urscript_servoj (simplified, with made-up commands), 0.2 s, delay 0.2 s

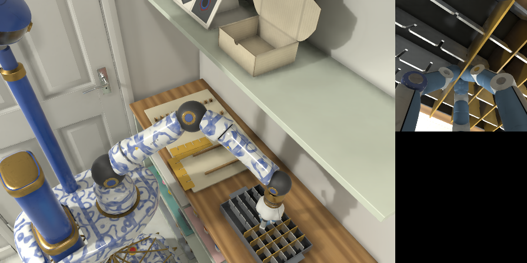R joints 18 54 -48 82 44 66 21, 432 -383 57, 1 5 -100, -9 -99 -5, 0, tips 0 -9 146, 5 3 146, -5 3 146. Torso joints 540. Base. Camera -97 -723 1126, 41 56 -72, 80 -60 -1
servoj([0.3133, 0.9369, -0.8443, 1.4341, 0.7635, 1.1529, 0.3648])
rq_move(255)
set_thumb([0.000, -0.009, 0.146])
set_index([0.005, 0.003, 0.146])
set_middle([-0.005, 0.003, 0.146])
set_torso([0.540])
set_base([0.000, 0.000, 0.0000])

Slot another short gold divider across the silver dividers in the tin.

servoj([0.3163, 0.9332, -0.8457, 1.4299, 0.7606, 1.1578, 0.3655])
set_thumb([0.000, -0.011, 0.146])
set_index([0.007, 0.004, 0.146])
set_middle([-0.006, 0.004, 0.146])
